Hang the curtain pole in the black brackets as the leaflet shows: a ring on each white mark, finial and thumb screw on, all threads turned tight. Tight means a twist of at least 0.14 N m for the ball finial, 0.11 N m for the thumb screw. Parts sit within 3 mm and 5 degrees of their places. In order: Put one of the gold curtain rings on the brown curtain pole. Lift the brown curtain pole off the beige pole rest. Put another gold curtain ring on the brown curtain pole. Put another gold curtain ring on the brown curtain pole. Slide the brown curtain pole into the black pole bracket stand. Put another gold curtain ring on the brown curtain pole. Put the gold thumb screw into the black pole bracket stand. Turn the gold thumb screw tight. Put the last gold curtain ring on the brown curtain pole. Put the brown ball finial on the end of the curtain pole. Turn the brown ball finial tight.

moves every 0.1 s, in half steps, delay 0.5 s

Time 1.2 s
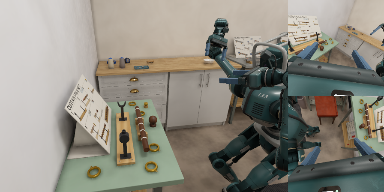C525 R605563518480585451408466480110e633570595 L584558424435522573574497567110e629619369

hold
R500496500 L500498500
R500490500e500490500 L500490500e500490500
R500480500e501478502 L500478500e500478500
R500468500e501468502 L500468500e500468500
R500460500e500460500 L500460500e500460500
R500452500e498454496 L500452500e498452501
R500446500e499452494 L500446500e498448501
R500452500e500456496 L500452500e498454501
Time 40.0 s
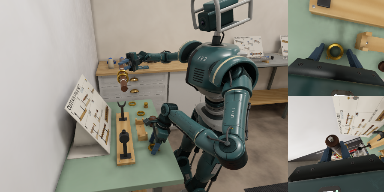C525 R464568497440507421513599500027e541580599 L506647416465594497491500600072e564594354

L500500500500500500490
L500488500500500500490
R499500498 L500468500
L495448498506502504500
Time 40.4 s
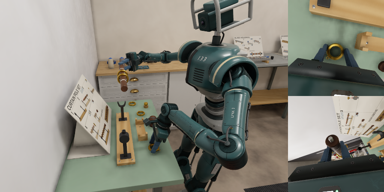C525 R464568497440507421513599500027e541580599 L506647416465594497491500600053e564594354

R498500501 L489440494513506510500e519460474
L482438493524512514500
L474434492535518519500
L467426490544522526500
L464416488551524530500
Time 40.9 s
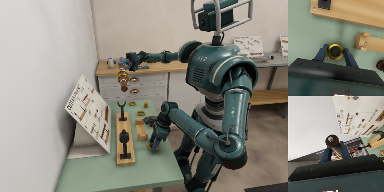C525 R464568496440507421513599500027e541581599 L506642417465594497491499600053e564591353

L464416488551524530500
L467422486545522528500
R500500500 L470428487542518525500
L472430486539518524500e523496498
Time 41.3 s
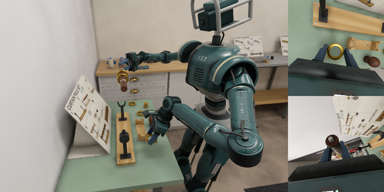C525 R464569497440507421513599499027e541580599 L502630415457589515500483599053e571583347

L472430486539518524500e516520502
L474430485540518526500e505538506
L471418484545522528500
L470406481551524532500
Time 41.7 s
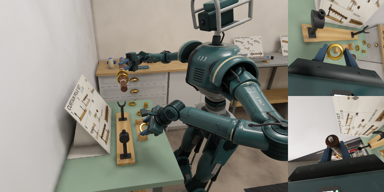C525 R464569497440507421513599500027e541580599 L494610412445563555526450583053e588570342

L470402476552524534500
L472406477550524533500
L475418489543522529500
L480436504536518521500
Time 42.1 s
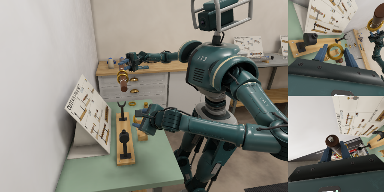C525 R464569497440507421513599499027e541580599 L489597409443537574543438565053e590574342

L486460522524510514500
L490480533510504507500
L496494526
L500498509500500500500
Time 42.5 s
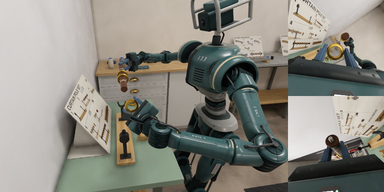C525 R464569497440507421513599500027e541581599 L482577403454494589568433531053e581590347

hold
L500500500
hold
hold
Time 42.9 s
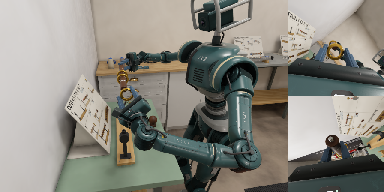C525 R464569497440507421513599500027e541581599 L479567408464473590578438513053e571598354

hold
R501498493 L492498508
R501498487 L487494515502500499500
R502498484 L487494519
R503498483 L490498522
R504498481498498501500 L495498524
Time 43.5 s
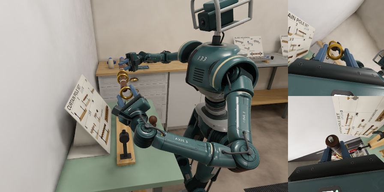C525 R464569497440507421513599500027e541581599 L479567408464473589578438513053e571598354

R505498476 L497498528
R503500472 L495500533
R504500470 L494504536
R505498476e485520481 L497504528
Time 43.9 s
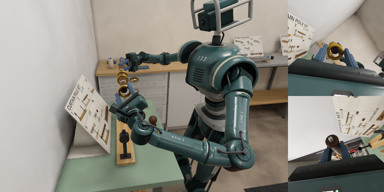C525 R464569494439507421513599500027e539584597 L476567412464473589577438512053e568599355

R503498483e488508488 L498502521
R503498492e495504494 L500500511
R501498497
hold
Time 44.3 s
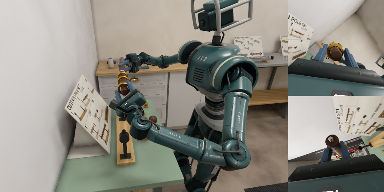C525 R465569488440507420512599500027e535590592 L475567419464473589577438512053e566600357

hold
hold
hold
hold
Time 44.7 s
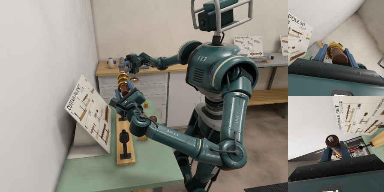C525 R465569486440507420512599500027e533591590 L474567422464473589577438512053e565601358

L500500500500500500513
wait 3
L502500490502500499500
L506500473503498497500
L506500469507492486500
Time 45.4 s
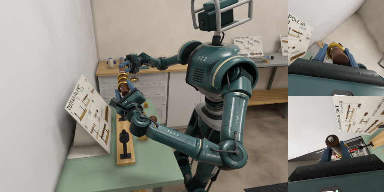C525 R465569486440507420512599500027e533591590 L474567421464473589577438512062e565601358

L504500481516486471500
L502500495522480462500
L500502500524476454500
L500502500524474450500
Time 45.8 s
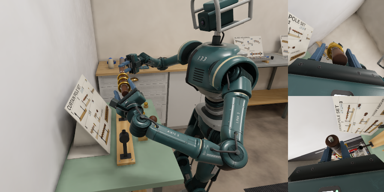C525 R465569486440507420512599500027e533591590 L475567420464472589577437512066e566601358

L500502500523472448500
L498502501519472450500
L496502502514474457500
L496502502511476460500
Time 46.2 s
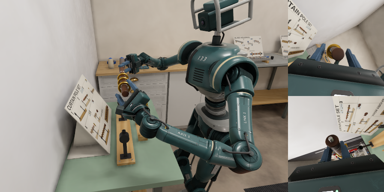C525 R465569486440507420512599500027e533591590 L475567416447472580559420511066e574600354

L498502501508478464500e493416479
L499502498507478466500
L500506500504482470500
L498504501503486477500
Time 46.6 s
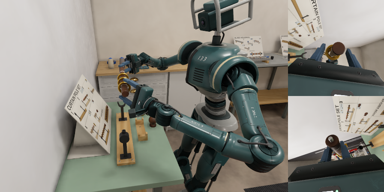C525 R466569486440507420512599500027e533591590 L475568416424484563525403505066e582589347

L500502500501492487500
hold
L500500500
hold
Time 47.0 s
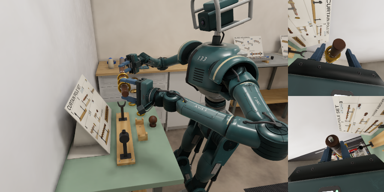C525 R466569486440507420512599500027e533591590 L475568416412503547496400499066e580570342

hold
hold
hold
L501498502500500500460
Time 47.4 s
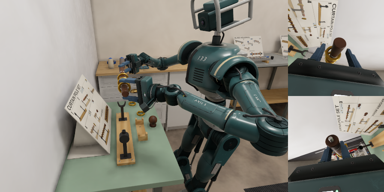C525 R466569486440507420512599500027e533591590 L474569416411508544490401499066e579568342

L501498502500500500460
L501500502499500498460
L501500502499500498460
L501500502500500500460
L500498500501500502465
L500498500
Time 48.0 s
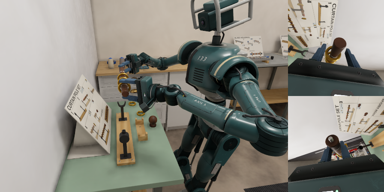C525 R465569486440507420512599500027e533591590 L474568417411508544490400499057e579568342

hold
R500500500501500497540
R500500500502500499540
R500502500500500500540
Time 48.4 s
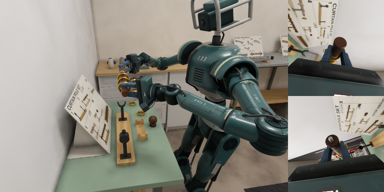C525 R465568486440507420512599500027e533591590 L475568417411509544490401499028e579568342

R500502500500500500540 L500498500500500500500
R500500500500500500540
R500500500500500500540
R500500500500500500540
hold
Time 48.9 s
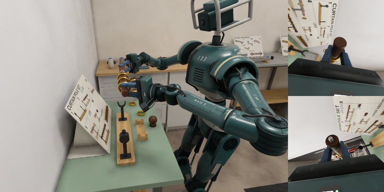C525 R465568486440508420512599500027e533591590 L474568417411509544490401499027e579568342

hold
hold
hold
hold
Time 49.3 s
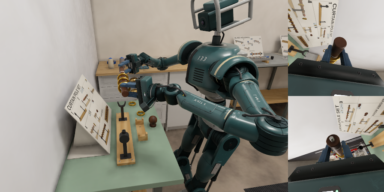C525 R465569486440507420512599500045e533591590 L474569417411509544489401500027e579568342

hold
R502500499e501522488
Re503542477
Re503552468
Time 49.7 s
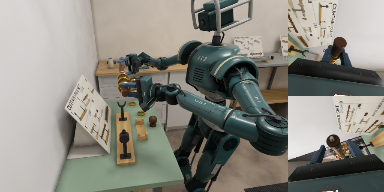C525 R465568486440507420512599500071e533591590 L475568417411509544489401500027e579568342

Re503554462
Re503556457
R501500497e502556451
Re502554446
R511498510e514536472
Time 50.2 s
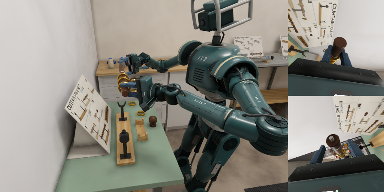C525 R466568486440507420512599500071e534598586 L475568417411509544489401500027e579568342

R525498532e533510514
R538502546502494505500e552488549
R544510550506486513500
R540522535508478523500
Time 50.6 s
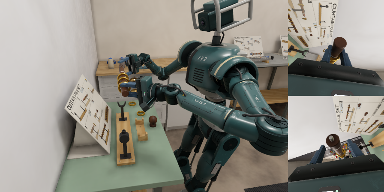C525 R465568485440507420512599500071e534608579 L474568417411509544489401500027e579568342

R529530516509472531500
R519538504511468535500 L502498499
R515544500513464540500 L512492497
R518548496514460546500 L523486497
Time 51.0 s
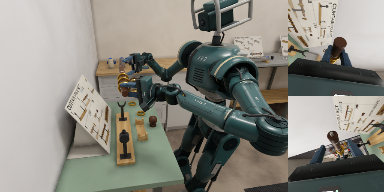C525 R473569494443506418508600503071e545609585 L475568417411509544489401500027e579568342

R523552497514456551500 L526482495
R523556497516454550500 L524484496
R521560497516452552500 L515490495503500501500
R520562500516452552500
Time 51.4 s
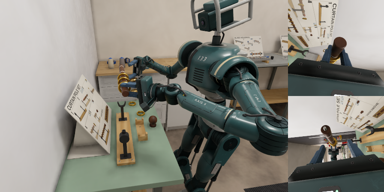C525 R477576497459502409486599509071e552608588 L475568417411509544489401500027e579568342

R519562503518454551500
R519564503518456551500 L498498501503500501500
R518566505516454552500
R518566505516454552500
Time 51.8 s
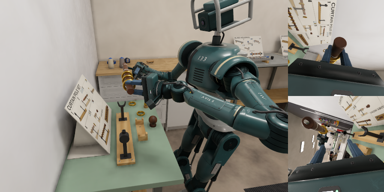C525 R482590496494504400444583507071e549617578 L481565416411509544490401499027e585565341

R516566506518456551500
R514566507518454551500
R512566508518454551500
R510564507518456549500e474480501
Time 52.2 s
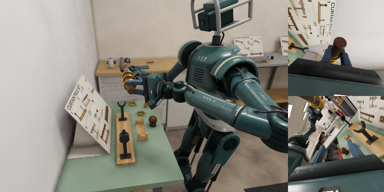C525 R486604496523519405417555491071e540616574 L481565416411509544490401499027e585565341

R510556507515462544500e480478509
R508548508512468536500
R505534506508476527500
R502522504506484519500e494490505
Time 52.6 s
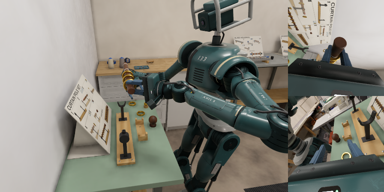C525 R489618498541543420409524466071e533614571 L480565416411509544490401499027e585565341

R501512502504492509500e494490507
hold
R500500500500500500500
hold
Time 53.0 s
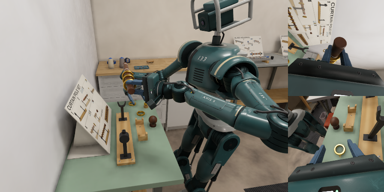C525 R491628499545561435416503445071e530611571 L481565416411509544490401499027e585565341

hold
hold
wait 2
L500496500
hold
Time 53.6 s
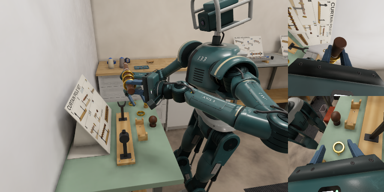C525 R491630499544564437418500442071e529609572 L480565416411509544490401499027e585565341

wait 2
R504518494
R508536488
R509546485
R507548486
R508544488
R505534491
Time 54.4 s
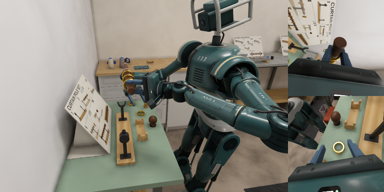C525 R491631499544564438418500442071e529610572 L481565416411509544490401499027e585565341

R502528495
R501522497
R500512500
hold
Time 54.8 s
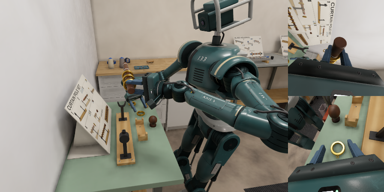C525 R493641495544564438418500442071e531613570 L480565416411509544490401499027e585565341

hold
L499498498
hold
L500498500503500501500
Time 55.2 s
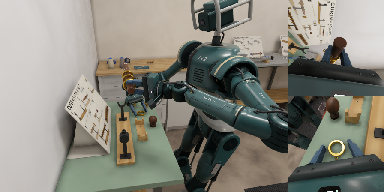C525 R493646495544564437418500442071e532614569 L480565416411509544490401499027e585565341

hold
hold
hold
R500500500500500500460
R500500500500500500460
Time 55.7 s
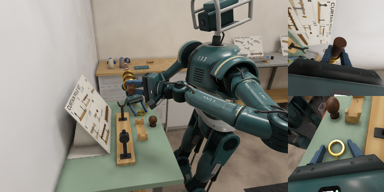C525 R493646495544564437418500442071e532614569 L481565416411509544490401499027e585565341

R501500502500500500460
R501500502500500500460
R500500500500500500490
R500500500500500500490
R500488500500502500490
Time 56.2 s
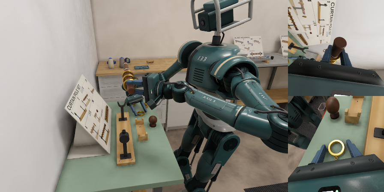C525 R493646495544564437418500442056e532614569 L481565416411508544490400499027e585565341

R500466500 L500500500
R495444502493500499500
R489432505481502496500
R484422509467504490500
R478414514454506485500e502506495 L500498500
